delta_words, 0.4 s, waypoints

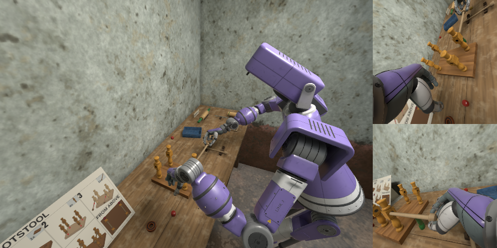R 120 693 921, -41 63 -65, -88 -11 45, 16, tips 15 29 124, 23 62 126, 6 60 125, -10 43 55. L -83 630 513, -29 95 -11, 35 0 -94, 41, tips 15 -19 124, 23 -75 125, 7 -75 125, -10 -40 66. Base. Camera 1583, -2 50 87, 100 4 0

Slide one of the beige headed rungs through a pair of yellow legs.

R up 1 tipaway 0 close 14t501522493i498488496m500489495r500500500 L up 1 tipaway 0 open 1t500500500i500501500m500501500r500500500 B500500500
